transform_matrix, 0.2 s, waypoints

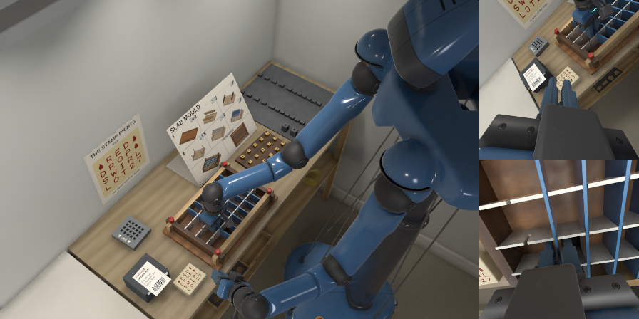R 573 7 55, 0 0 -100, -57 -82 0, 16. L 542 290 251, 49 -66 -57, -83 -14 -55, 10. Base. Camera 484 873 1580, 0 -62 -79, -100 -2 2
right matrix: 0.820 -0.573 0.003 0.573 -0.573 -0.820 -0.002 0.007 0.004 0.000 -1.000 0.055; gripper: 0.016
left matrix: -0.284 -0.825 0.488 0.542 -0.736 -0.139 -0.663 0.290 0.615 -0.548 -0.567 0.251; gripper: 0.010
base: 0.000 0.000 0.000

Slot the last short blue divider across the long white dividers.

right matrix: 0.821 -0.571 -0.007 0.573 -0.571 -0.821 -0.012 0.007 0.001 0.014 -1.000 0.070
left matrix: -0.284 -0.825 0.489 0.541 -0.736 -0.139 -0.663 0.290 0.615 -0.548 -0.568 0.251
